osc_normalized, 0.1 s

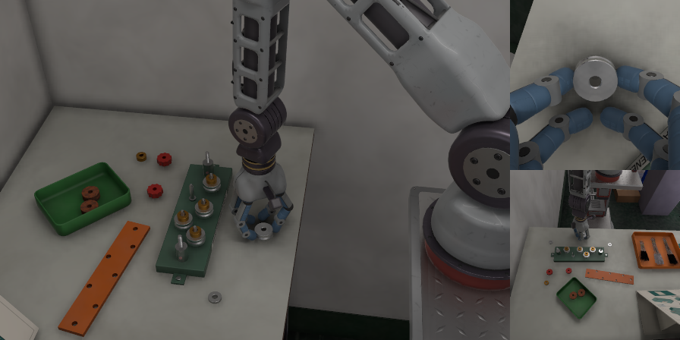R 588 -166 15, -1 0 -100, 86 51 -1, 29, tips 18 -22 146, 18 23 146, -18 12 143, -18 -10 143. Base. Camera 441 735 972, 13 -73 -67, -99 -16 -2

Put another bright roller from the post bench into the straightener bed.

[0.000, 0.000, 0.030, 0.000, 0.000, 0.000, 0.76, 0.000, 0.000, 0.000, 0.000, 0.000, 0.000, 0.000, 0.000, 0.000, 0.000, 0.000, 0.000, 0.000, 0.000, 0.000]
